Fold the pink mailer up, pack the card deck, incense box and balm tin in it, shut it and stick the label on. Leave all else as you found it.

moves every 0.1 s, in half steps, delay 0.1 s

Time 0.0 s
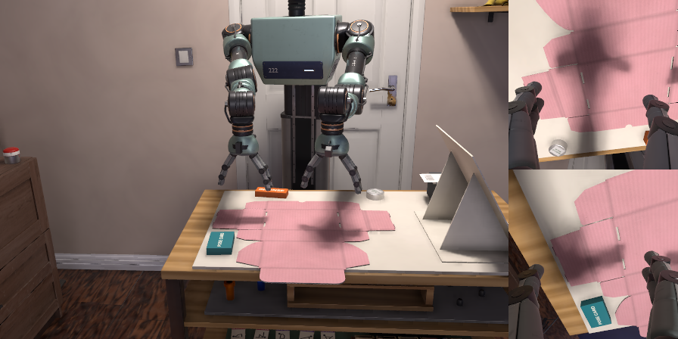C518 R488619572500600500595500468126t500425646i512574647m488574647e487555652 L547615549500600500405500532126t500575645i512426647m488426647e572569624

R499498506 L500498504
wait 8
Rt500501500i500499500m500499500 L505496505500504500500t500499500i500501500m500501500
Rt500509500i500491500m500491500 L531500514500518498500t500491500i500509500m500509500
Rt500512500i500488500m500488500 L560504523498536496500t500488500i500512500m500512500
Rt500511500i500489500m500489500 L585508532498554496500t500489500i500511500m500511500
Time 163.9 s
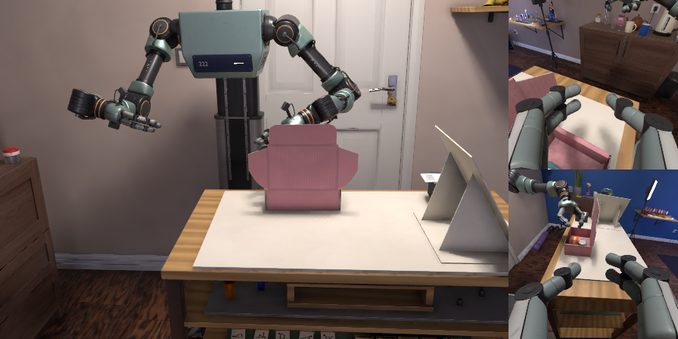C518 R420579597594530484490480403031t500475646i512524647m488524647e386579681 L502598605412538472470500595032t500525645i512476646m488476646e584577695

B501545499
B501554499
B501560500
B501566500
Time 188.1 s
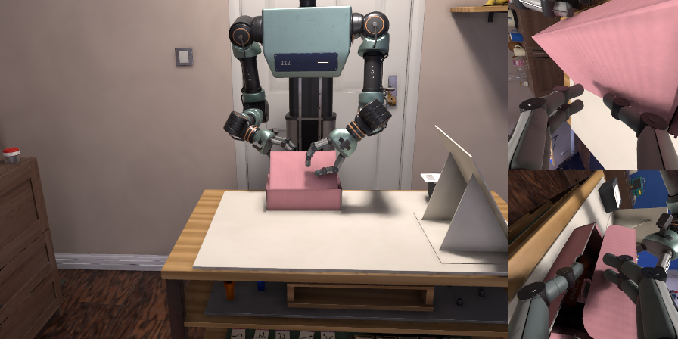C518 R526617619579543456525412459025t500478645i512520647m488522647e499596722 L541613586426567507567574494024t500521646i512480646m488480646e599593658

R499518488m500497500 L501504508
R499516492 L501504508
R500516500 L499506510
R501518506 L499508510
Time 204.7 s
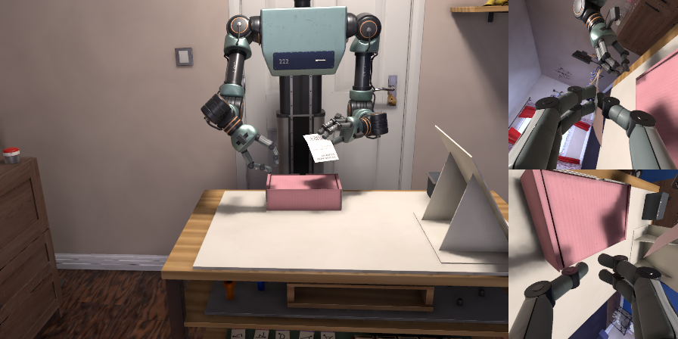C518 R508610587568572486572431494012t500485646i512514646m488514646e474584673 L548594601414500449480592533000t500509646i512497644m488497644e602598712

L449560502507536511500
L459548503505530509500
L471534503503522506500t500488495i500509496m500509496
L484520502502514504500t500490496i500508496m500508496
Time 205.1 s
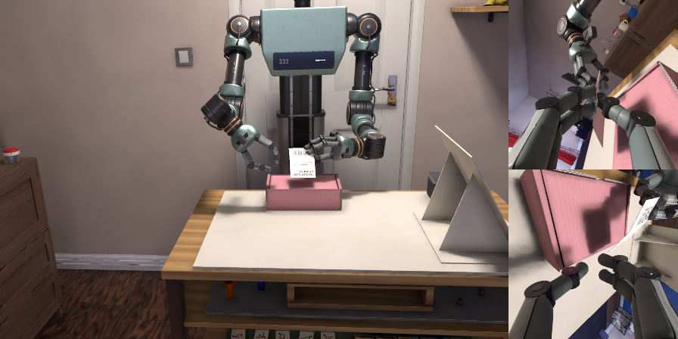C518 R508610587568572486572431494012t500485646i512514646m488514646e474584673 L538605601405495469482590540000t500509646i512497644m488497644e598597699

Lt500491497i500507497m500507497
hold
Lt500491496
hold
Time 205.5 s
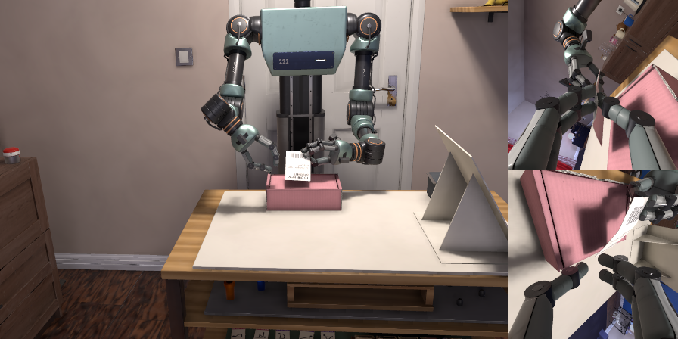C518 R508610587568572486572431494012t500485646i512514646m488514646e474584673 L536608601404493474482589542000t500510646i512497645m488497644e598596694

hold
hold
hold
R502496502
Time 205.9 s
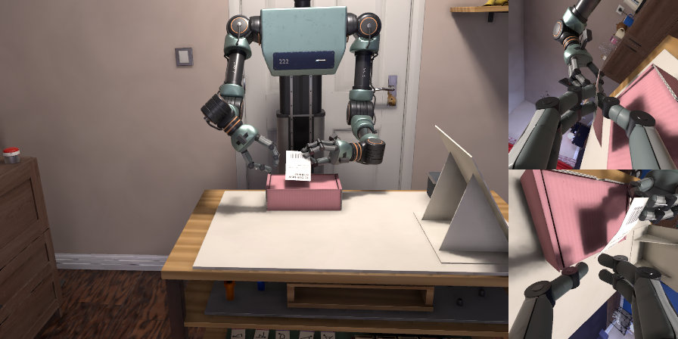C518 R508610587568572486572431494012t500485646i512514646m488514646e474584673 L536608601404493474483589542000t500510646i512497645m488497644e598596694

hold
R502498502
hold
R508500501 L500502502500500498500
R528504499 L496512503503504490500
R555510498498500498500 L492520503504508482500
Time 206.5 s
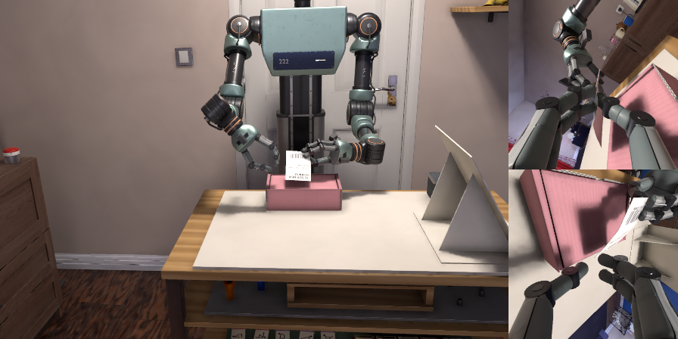C518 R508610587568572486572431494012t500485646i512514646m488514646e475584673 L536608601404494474483589542000t500510646i512497645m488497644e598596695

R577516497 L494524501i500508496
R583518496 L498524502507504495500
R575516497 L500518502523502497500
R555512498 L502510502539500497500
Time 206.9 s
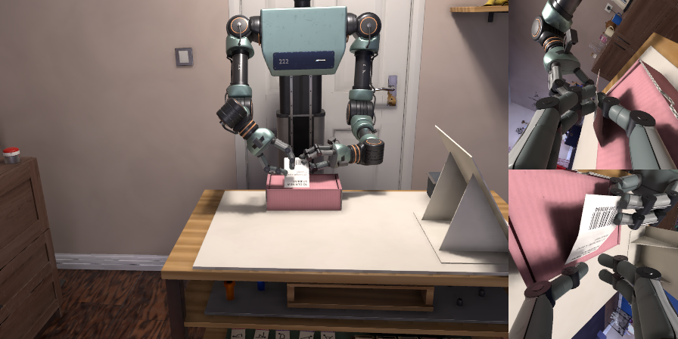C518 R520613586569571485571430494012t500485646i512514646m488514646e485585673 L535612602403502478492589545000t500510646i512497645m488497644e597596692

R526514499 L500506502545500495500
R508518501 L498506502547500496500
R498518502m500499500 L498504500547500496500
R498520504 L500504502545500495500
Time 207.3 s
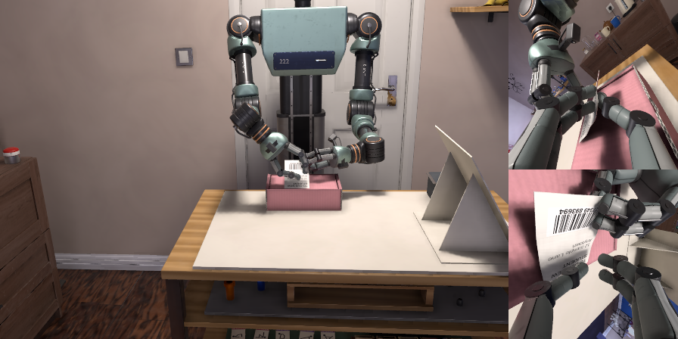C518 R530617585569571485571430494012t500485646i512514646m488515646e491585673 L535615602403510480494574567000t500510646i512497645m488497644e597595691

R500520502 L502502502529500497500
R500518502
R500518502
R500516504
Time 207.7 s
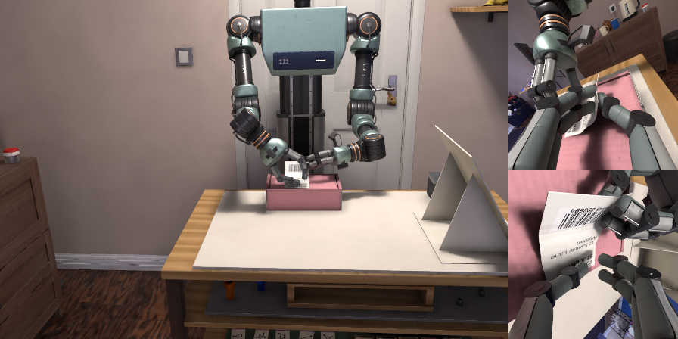C518 R529622585569571485571430494012t500485646i512514646m488514646e490585673 L535617601403517483495555583000t500510646i512497645m488497644e597595690

R500512504
Rt500495501 L500498502
Rt500493502
Rt500492503
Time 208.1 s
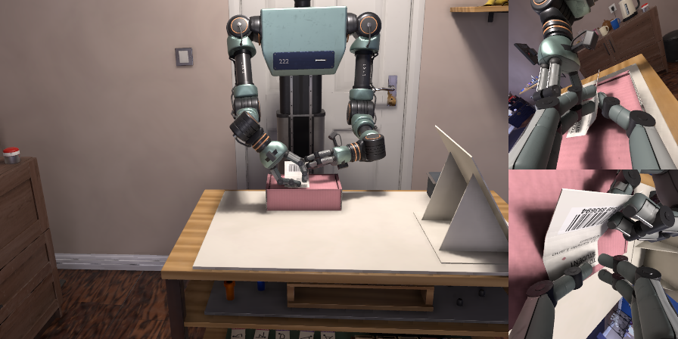C518 R529623585569571485571430495007t500490644i512514646m488514646e490585673 L535616602403517483496555583000t500510646i512497645m488497644e597595690

Rt500491503 Lt500494497i500506497m500506497
Rt500490504 Lt500498499i500502499m500502499
Rt500489504 Lt500501500i500499500m500499500
R500504502t500488504 Lt500502500i500497500m500497500
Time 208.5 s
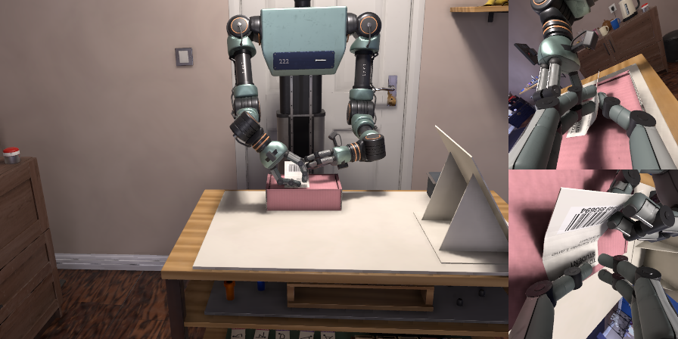C518 R529623585569571485571430495007t500490643i512514646m488514646e490585673 L535617602403517483495555583000t500510646i512497644m488497644e597595690

Rt500487504 Lt500503500i500496500m500496500
Rt500486504 Lt500505499i500495500m500495500
Rt500486505 Lt500513499i500486501m500486501
Rt500485505 Lt500513499i500487502m500487502
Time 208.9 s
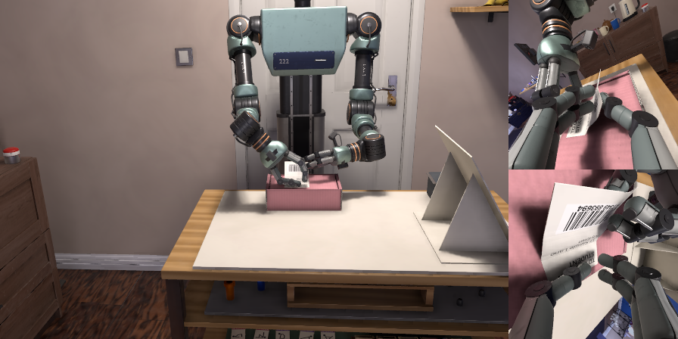C518 R529623585569571485571430495008t500489644i512514646m488514646e490585673 L535617602403517483495555583003t500513646i512493644m488493644e597595690

Rt500485505 Lt500511499i500489502m500489502
Rt500484505 Lt500507499i500494501
Rt500484505 L501494508m500497501
Rt500483505 L503488527
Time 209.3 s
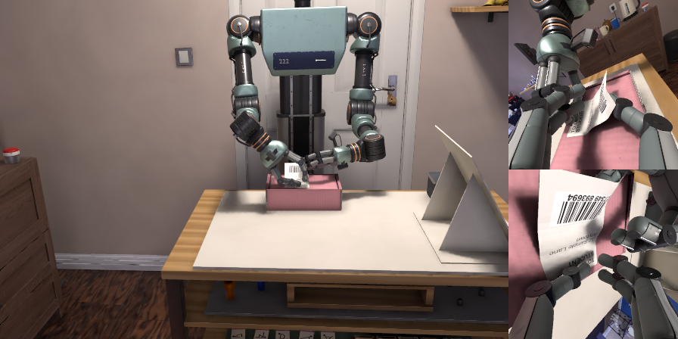C518 R530623585569571485571430495009t500488644i512514646m488514646e490585673 L535617601403517483495555583027t500525645i512481646m488481646e597595690

L507482545t500502500
Rt500483505 L519476557t500500501
Rt500483504 L534472552t500499501
Rt500483504 L553472528t500497501
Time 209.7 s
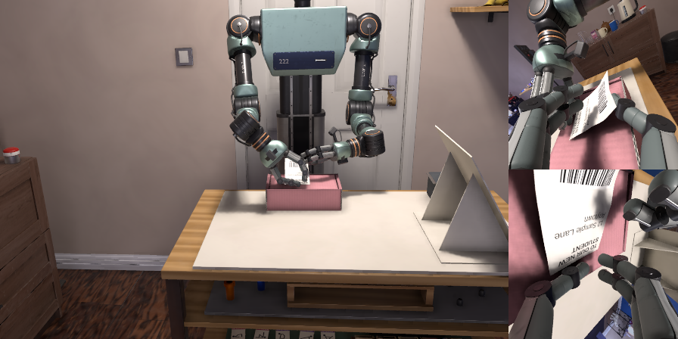C518 R529622585569571485571430495011t500486645i512514646m488514646e490585673 L537614609403517483495555583030t500527645i512479646m488480647e598597698

L564474508
L567476496t500497500
L559478495t500497500
Rt500483504 L535484496
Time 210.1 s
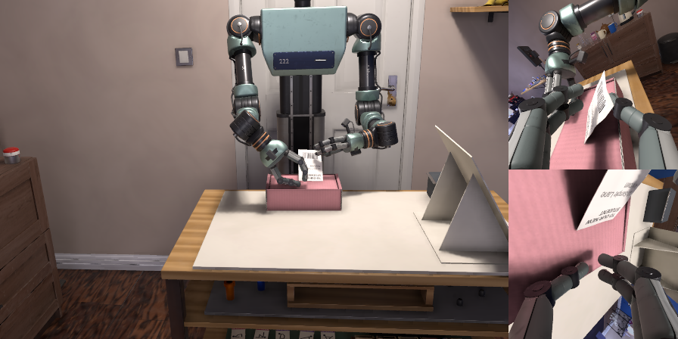C518 R529622585569571484571430495011t500485645i512514646m488514646e490585673 L549608612403517483496555583027t500524646i512479646m488480647e609597701

L510494499t500498500
hold
Rt500484503
hold
